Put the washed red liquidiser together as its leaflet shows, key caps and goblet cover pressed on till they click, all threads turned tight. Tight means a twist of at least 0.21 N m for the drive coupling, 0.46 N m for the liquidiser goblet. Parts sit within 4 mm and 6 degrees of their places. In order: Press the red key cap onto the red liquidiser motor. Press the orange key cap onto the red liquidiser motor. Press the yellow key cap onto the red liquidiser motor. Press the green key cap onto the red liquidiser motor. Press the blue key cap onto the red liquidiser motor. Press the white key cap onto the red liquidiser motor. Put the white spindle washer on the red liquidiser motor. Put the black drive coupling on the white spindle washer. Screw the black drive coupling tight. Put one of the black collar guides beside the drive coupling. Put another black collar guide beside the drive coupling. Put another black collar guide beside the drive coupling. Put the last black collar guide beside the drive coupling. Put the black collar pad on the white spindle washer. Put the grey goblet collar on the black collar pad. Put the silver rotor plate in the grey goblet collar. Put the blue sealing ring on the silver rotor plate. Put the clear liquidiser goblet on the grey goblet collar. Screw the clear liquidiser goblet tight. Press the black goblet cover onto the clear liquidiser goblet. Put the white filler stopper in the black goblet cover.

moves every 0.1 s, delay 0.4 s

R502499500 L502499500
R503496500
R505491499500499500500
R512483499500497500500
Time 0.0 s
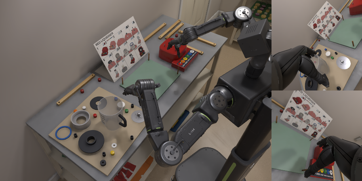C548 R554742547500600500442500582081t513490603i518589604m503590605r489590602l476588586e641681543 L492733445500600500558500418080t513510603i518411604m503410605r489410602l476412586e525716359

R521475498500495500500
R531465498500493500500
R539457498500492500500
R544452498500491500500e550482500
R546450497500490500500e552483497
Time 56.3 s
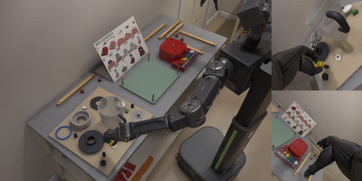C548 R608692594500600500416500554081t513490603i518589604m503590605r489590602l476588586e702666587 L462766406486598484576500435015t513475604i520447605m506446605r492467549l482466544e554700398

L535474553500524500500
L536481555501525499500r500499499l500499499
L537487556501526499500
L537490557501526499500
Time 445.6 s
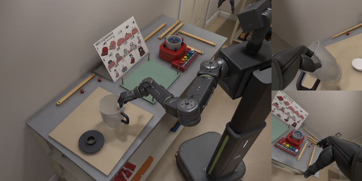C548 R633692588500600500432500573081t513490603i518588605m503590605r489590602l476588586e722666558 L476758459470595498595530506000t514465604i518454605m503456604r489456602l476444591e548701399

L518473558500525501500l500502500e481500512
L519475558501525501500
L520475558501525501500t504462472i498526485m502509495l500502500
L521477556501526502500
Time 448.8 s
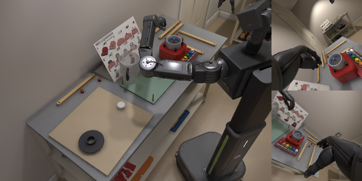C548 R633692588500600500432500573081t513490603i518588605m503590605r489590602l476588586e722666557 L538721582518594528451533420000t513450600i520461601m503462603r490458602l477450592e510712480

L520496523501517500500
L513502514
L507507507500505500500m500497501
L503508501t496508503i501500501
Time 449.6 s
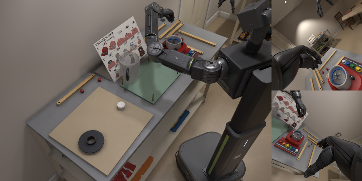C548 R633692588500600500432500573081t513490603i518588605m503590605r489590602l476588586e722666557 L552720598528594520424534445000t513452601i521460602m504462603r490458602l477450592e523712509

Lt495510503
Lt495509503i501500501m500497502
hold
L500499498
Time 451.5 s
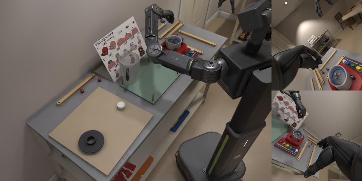C548 R633692588500600500432500573081t513490603i518588605m503590605r489590602l476588586e722666557 L552722598529593524424537447000t513454602i522460602m504462602r490458602l477450592e522715508

L502510499
L502512499
L501510499501500500500
L501507499e500500499
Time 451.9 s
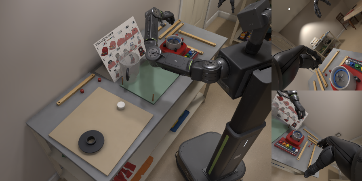C548 R633692588500600500432500573081t513490603i518588605m503590605r489590602l476588586e722666557 L553724599531590531425544450000t513454602i522460602m504462603r490458602l477450592e521719505

Le500498500
hold
hold
hold
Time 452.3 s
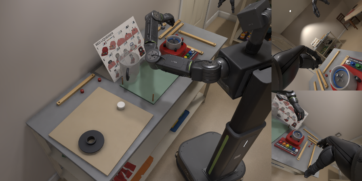C548 R633692588500600500432500573081t513490603i518588605m503590605r489590602l476588586e722666557 L554727599532589533425545451000t513454602i522460602m504462603r490458602l477450592e521721505

L499499498502500498500
L499500498503500497500
L498500498504500497500
L499501498504500497500
L499501498503500497500
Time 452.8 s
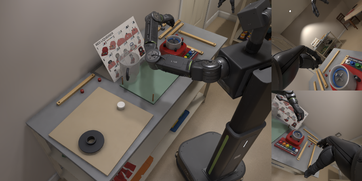C548 R633692588500600500432500573081t513490603i518588605m503590605r489590602l476588586e722666557 L554728599532589533425545451000t513454602i522460602m504462603r490458602l477450592e520720504

L499500498503500497500
L499498498503500497500
L499497498
hold
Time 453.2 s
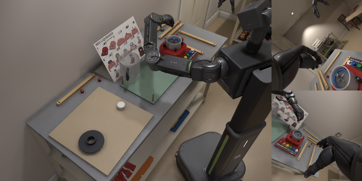C548 R633692588500600500432500573081t513490603i518588605m503590605r489590602l476588586e722666557 L553728599535587536427549453000t513454602i522460602m504462603r490458602l477450592e520722503

hold
hold
L500500499502500498500
L499500499504500497500
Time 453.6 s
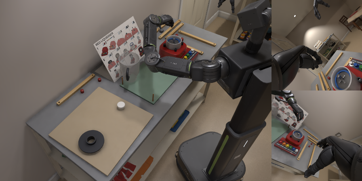C548 R633692588500600500432500573081t513490603i518588605m503590605r489590602l476588586e722666557 L553728598537584539428553454000t513454602i522460602m504462603r490458602l477450592e520723502

L498500499505500496500
L498500499504500496500
L498500499503500496500
L499499499503500496500
L499498499
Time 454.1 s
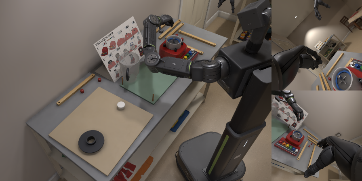C548 R633692588500600500432500573081t513490603i518588605m503590605r489590602l476588586e722666557 L552728599539582541430556456000t513454602i522460602m504462603r490458602l477450592e520725501

hold
hold
hold
L501500498501500500500
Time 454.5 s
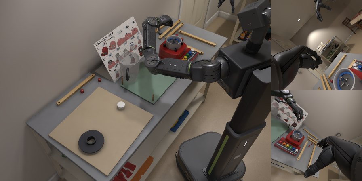C548 R633692588500600500432500573081t513490603i518588605m503590605r489590602l476588586e722666557 L552728599543579544432560458000t513454602i522460602m504462603r490458602l477450592e520727501

L500500498503500499500
L500500497504500499500
L499500497505500498500
L500497497
L500495498503501499500
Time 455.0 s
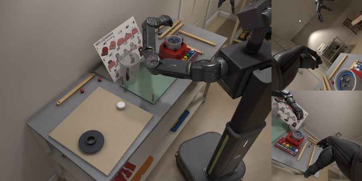C548 R633692588500600500432500573081t513490603i518588605m503590605r489590602l476588586e722666557 L551727599543578545433561458000t513454602i522460602m504462603r490458602l477450592e520727501

hold
L500496499
L501498499501500500500
hold
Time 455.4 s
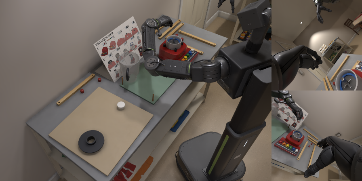C548 R633692588500600500432500573081t513490603i518588605m503590605r489590602l476588586e722666557 L551727598545575548434564461000t513454602i522460602m504462603r490458602l477450592e520729499

hold
hold
L500503498
L500507498
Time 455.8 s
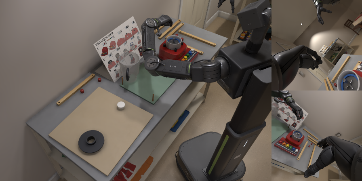C548 R633692588500600500432500573081t513490603i518588605m503590605r489590602l476588586e722666557 L551726598545574549434565463000t513454602i522460602m504462603r490458602l477450592e520729499

L501510499
L501510499
L501507499
hold
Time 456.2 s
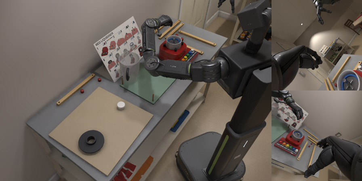C548 R633692588500600500432500573081t513490603i518588605m503590605r489590602l476588586e722666557 L551727598545574549434565463000t513454602i522460602m504462603r490458602l477450592e520729499

hold
hold
L499497497499498500500
L496495495499496500500t495511503i501497501m499493503r500496500l499497500
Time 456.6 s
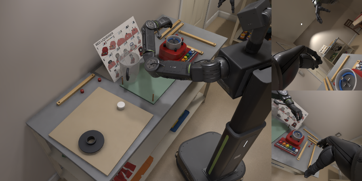C548 R633692588500600500432500573081t513490603i518588605m503590605r489590602l476588586e722666557 L551730598545574549434565463000t513454602i522460602m504462603r490458602l477450592e520731499

L491496489498491501500t495521505i502489502m499486503r500490500l499492500
L485498483497486502500t495523504i501482501m499483502r500485500l500490500
L480500477496481502500t496522503i500483500m499481501r500490500l500491500e482490458
L476501473495478502500t499514500i498490500m500489500r500491500e481485452
L475502471495476501500e482480450
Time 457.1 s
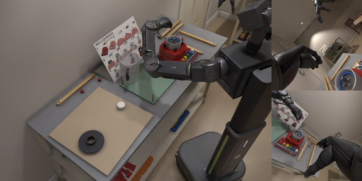C548 R633692588500600500432500573081t513490603i518588605m503590605r489590602l476588586e722666557 L550729597543575550435564460000t513457603i523457603m503459603r490454602l477447592e519730497

L475503470495476501500t501504500i498499501e486480452
L475504470494476501500t502501499i498500500e489478453
L475504470494476501500i498500500
L474505470494476500500t502500499i498500500
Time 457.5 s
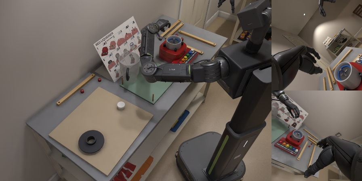C548 R633692588500600500432500573081t513490603i518588605m503590605r489590602l476588586e722666557 L542730590529579555445560442027t509480606i522440604m503441605r490441602l477438592e513726482

L474505470494475500500i498500501
L475506470494475499500
L475507470494475499500
L476507470494476498500
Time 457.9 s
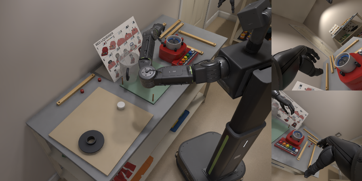C548 R633692588500600500432500573081t513490603i518588605m503590605r489590602l476588586e722666557 L533731581513582555463556426028t511481605i520440604m503440605r490440602l476438592e510719467

L475508469494475498500t501500499i499500500
L475508469494475498500
L475509469494475498500
L476509469494475497500
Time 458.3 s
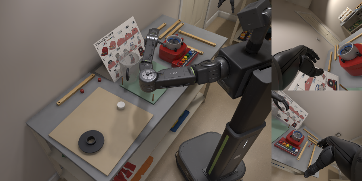C548 R633692588500600500432500573081t513490603i518588605m503590605r489590602l476588586e722666557 L525734572501585552482551416028t511481605i518440605m503440605r490440602l477438592e510715458

L476510469494475497500
L477510469495475496500
L478511470495475496500
L478511470496475496500
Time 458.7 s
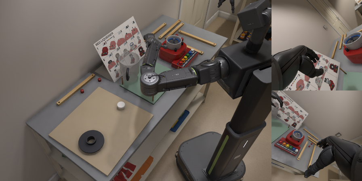C548 R633692588500600500432500573081t513490603i518588605m503590605r489590602l476588586e722666557 L516737562490589545507546411028t512481604i517440605m503440605r490440602l477438592e511711449

L478511470496475496500
L478512471496475496500
L479512472496476495500
L482511475497479496500
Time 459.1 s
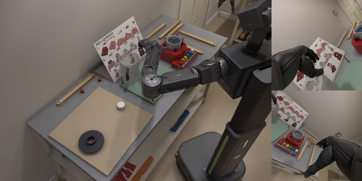C548 R633692588500600500432500573081t513490603i518588605m503590605r489590602l476588586e722666558 L508741553483592536534540415028t512481604i517440605m503440605r490440602l477438592e512708442

L485510479497483497500
L491511486498489498500
L496512492
L499510497499497499500
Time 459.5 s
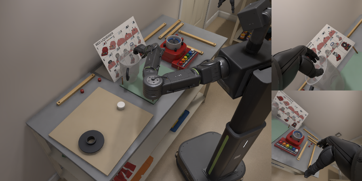C548 R633692588500600500432500573081t513490603i518588605m503590605r489590602l476588586e722666557 L500745542479594526560533427028t512481604i517440605m503440605r490440602l477438592e514705438

hold
L501502499500499500500
hold
hold
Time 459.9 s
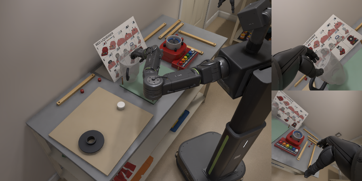C548 R633692588500600500432500573081t513490603i518588605m503590605r489590602l476588586e722666558 L497748539478595522567531433028t512481604i517440605m503440605r490440602l477438592e514705438

hold
L502505501
L502512502
L502518502
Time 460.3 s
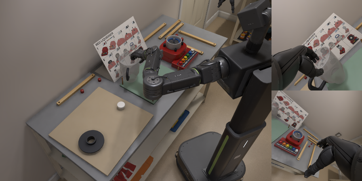C548 R633692588500600500432500573081t513490603i518588605m503590605r489590602l476588586e722666558 L497750539478595522568531433028t512481604i517440605m503440605r490440602l477438592e514706438

L502521500
L501521499
L501521499
L501521499
L502519499
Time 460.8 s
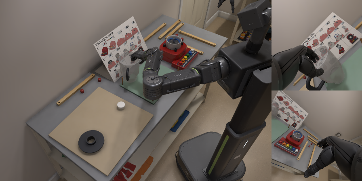C548 R633692588500600500432500573081t513490603i518588605m503590605r489590602l476588586e722666557 L498753539478595522568531433028t512481604i517440605m503440605r490440602l477438592e514706439

L502513499
hold
hold
hold
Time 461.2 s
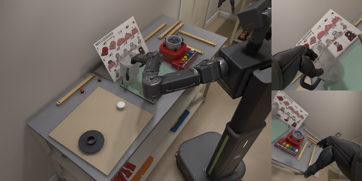C548 R633692588500600500432500573081t513490603i518588605m503590605r489590602l476588586e722666557 L498760539478595522568531433028t512481604i517440605m503440605r490440602l477438592e513708441

hold
hold
hold
L501499500
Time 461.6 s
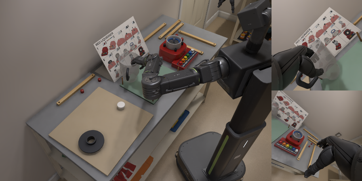C548 R633692588500600500432500573081t513490603i518588605m503590605r489590602l476588586e722666557 L498763539478595522568531433028t512481604i517440605m503440605r490440602l477438592e513709441

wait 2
L501499500t500496500i500503500m501504500r500505500l500505500
hold
Li500504500m500504500r500505500l500505500
Lt500497500i500503500m500504500r500505500l501506500
Lt500497500i500503500m500504500r500505500l501500500
Li500503500m500504500r500505500
Lt500497500i500504500m500504500r500506500l500498500
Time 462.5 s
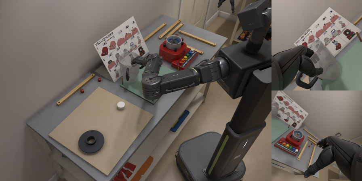C548 R633692588500600500432500573081t513490603i518588605m503590605r489590602l476588586e722666557 L498763539478595522568531433022t512478604i517443605m504444605r490445602l476442592e513709441

Lt500497500m500504500r500506500
Lt500497500i500504500m500504500r500501500
Lt500496500i500504500m500504500r500499499
Li500504500m500504500
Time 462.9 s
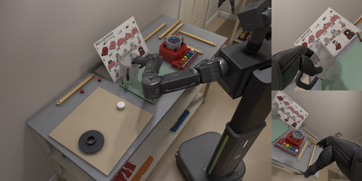C548 R633692588500600500432500573081t513490603i518588605m503590605r489590602l476588586e722666557 L498763540478595522568531433014t513475604i517447605m503449605r490451603l477443592e513709441

Lt500496500i500499500m500505500
Lt500497500m500499500
Lt500496500m500499500
Lt500496500
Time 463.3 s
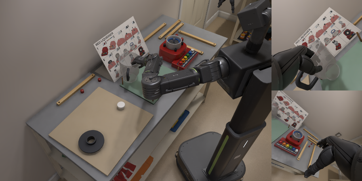C548 R633692588500600500432500573081t513490603i518588605m503590605r489590602l476588586e722666557 L498763539478595522568531433007t513471604i517450605m503453605r490452602l477443592e513709441

Lt500496500
Lt500499500
Lt502484493i500509497m500506497r500502499l500501500
Lt504469481i499518492m501511494r501504498l500502500
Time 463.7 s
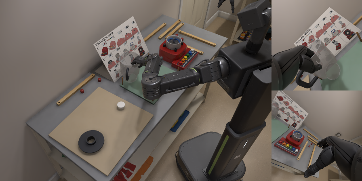C548 R633692588500600500432500573081t513490603i518588605m503590605r489590602l476588586e722666557 L498763539478595522568531433004t513467604i517449605m503452606r489451602l477443592e513709441

Lt505466477i499520490m501513493r501505498
L501496499t504472482i500517492m501512494r501504499l500502500
L501491499t503475484r500502499l500502500
L501485499t502476486i499517493
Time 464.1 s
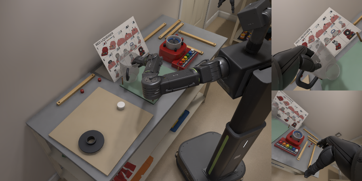C548 R633692588500600500432500573081t513490603i518588605m503590605r489590602l476588586e722666557 L498763539478595522568531433000t513463603i517450605m503453605r490452601l477444592e513709441

L501482499t502472482i499519492r500503499l500503499
L502483499t502473483i500518492r500502499
Lt502470479i500519490m499512493r500502499
L502493499t503467476i500522489m499513492r500503499
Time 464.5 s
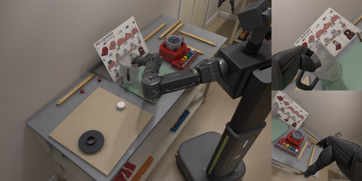C548 R633692588500600500432500573081t513490603i518588605m503590605r489590602l476588586e722666557 L498762539478595522568531433000t515462603i517450605m505453605r490453601l477446592e513709441

Lt504466474i502522488m500513492l500501500
Lt503466475
Li500522489m498514492
L502497500
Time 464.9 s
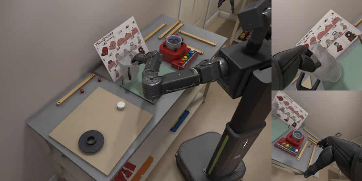C548 R633692588500600500432500573081t513490603i518588605m503590605r489590602l476588586e722666557 L498758539479595522568530433000t515461602i515451604m503454605r490455600l477448591e513708440

L502492502
L504486505501501501500
L508477515501503502500
L512469525501504502500
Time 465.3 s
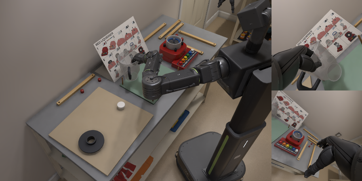C548 R633692588500600500432500573081t513490603i518588605m503590605r489590602l476588586e722666557 L498758539479595522568530433000t516462603i517451604m505454605r490454601l477449591e513708440

L517461536500506501500t500466475r500503499l500501500
L521455543500507501500
L525453547501509501500e491513548
L528452549501510501500
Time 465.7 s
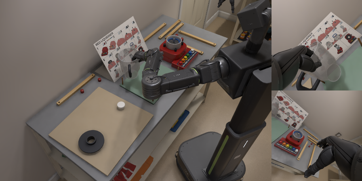C548 R633692588500600500432500573081t513490603i518588605m503590605r489590602l476588586e722666557 L499752543478595523566531432000t516462603i517451604m504454605r490454601l477449591e512709442

L532454549501512502500
L536456548501515502500
L541459546502517502500t499467475r501503499l500501500
L545462544502518501500e504496552
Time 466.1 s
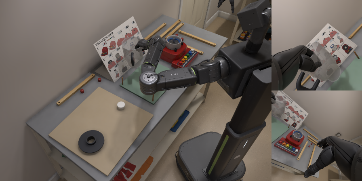C548 R633692588500600500432500573081t513490603i518588605m503590605r489590602l476588586e722666557 L506739558481595524560531427000t516462603i517451604m504454605r489455601l477449591e510714456

L549464542502518501500e505487548
Re500501501 L553466539501517501500e507477546
Re500501501 L557469536502516501500t499467476l501502500e509471542
L560473532502515501500e511468539
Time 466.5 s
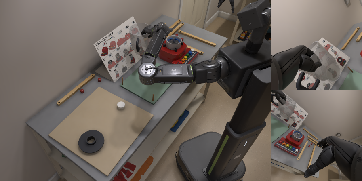C548 R633692588500600500432500573081t513490603i518588605m503590605r489590602l476588586e722666557 L518726573484595528546532417000t516462602i517451605m504454605r490455601l477450591e510715474

L564481527502513501500e513474538
L567490522502511501500e515477537
L569500517501509500500e517479536
L567507513501507500500e518478533
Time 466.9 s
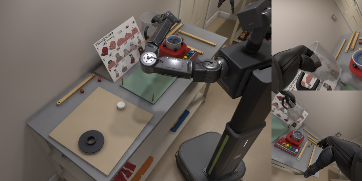C548 R633692588500600500432500573081t513490603i518588605m503590605r489590602l476588586e722666557 L533717585489595530532533411000t516462602i517451604m504454605r490455601l477450591e512709485

L559510509501506500500t498467476l501502499e517484529
L547511505e515486523
L531512502e510492515
L516512500e505494507
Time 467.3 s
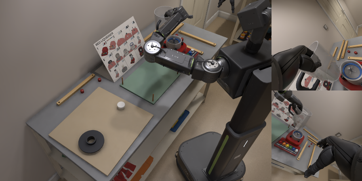C548 R633692588500600500432500573081t513490603i518588605m503590605r489590602l476588586e722666557 L557715593492594533520534408000t516462602i517451604m504454605r490455601l477450592e518699500

L506509499501501500500t497467476l501501500e502497502
hold
hold
hold
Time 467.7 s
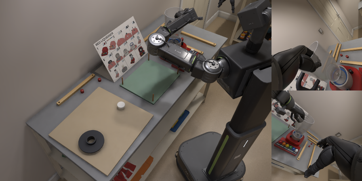C548 R633693588500600500432500573081t513490603i518588605m503590605r489590602l476588586e722666557 L570719595493594533517534408000t515462602i517451604m504455605r490455601l478451591e522695506

hold
Lt497468477
hold
L499499498
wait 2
